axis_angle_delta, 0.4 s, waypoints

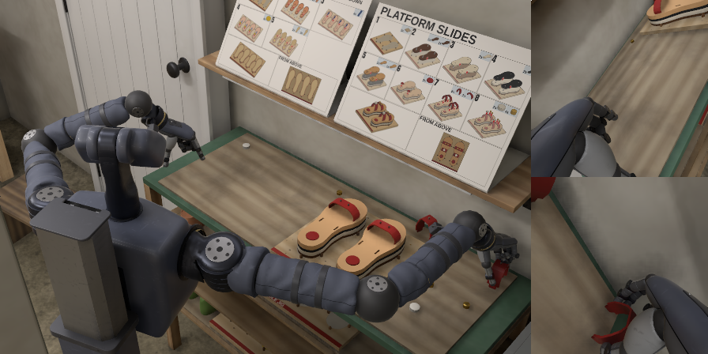R 450 -782 842, -10 -38 -92, 97 -26 0, 54, tips 15 10 125, 24 79 126, 6 78 125, -10 40 66, -22 39 59. L 492 110 921, 0 0 -100, -64 77 0, 63, tips 15 6 124, 15 -100 125, 6 -43 74, -10 -41 66, -22 -39 60. Base. Camera -837 -717 1991, 74 32 -59, 39 -92 -1

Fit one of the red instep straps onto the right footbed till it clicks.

right gripper: 3.7; thumb: 0.1 1.2 -0.1; index: -0.1 -0.6 -0.1; middle: 0.0 -0.5 -0.1; ring: 0.0 0.0 -0.2; little: 0.1 0.0 -0.2
left position: 0.0 0.0 0.0; gripper: 6.3; thumb: 0.0 0.0 0.0; index: 0.0 0.0 0.0; middle: 0.0 0.0 -0.1; ring: 0.0 0.0 0.0; little: 0.1 0.0 0.0
base: 0.0 0.0 0.0
